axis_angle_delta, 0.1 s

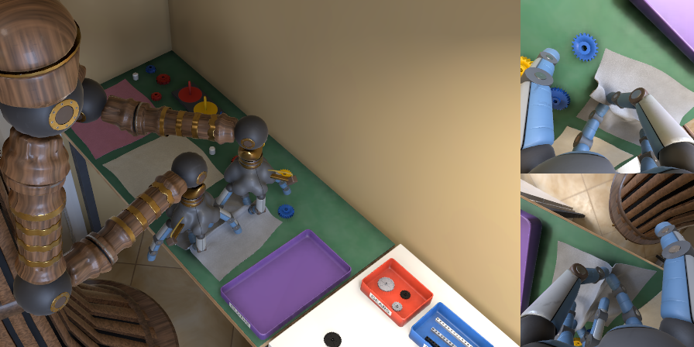R 360 -90 820, 0 0 -100, 3 100 0, 0, tips 0 -9 176, 116 0 177, 0 10 176, -116 0 177. L 536 -35 821, 0 0 -100, 9 -100 0, 0, tips 0 12 176, 116 0 177, 0 -7 174, -120 0 176. Base. Camera 47 -1104 2297, 29 59 -75, 91 -41 3

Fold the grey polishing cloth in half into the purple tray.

right position: 0.0 0.0 1.1; thumb: 0.0 1.6 -1.1; index: -0.1 0.0 0.0; middle: 0.0 -2.5 -1.8; ring: 0.0 0.0 0.0
left position: 0.0 0.1 1.1; rotation: 0.59 0.81 -0.01 0.1; thumb: 0.0 -0.7 -0.4; index: 0.0 0.0 0.0; middle: 0.0 0.9 -0.5; ring: 0.2 0.0 0.1
base: 0.0 0.0 0.0
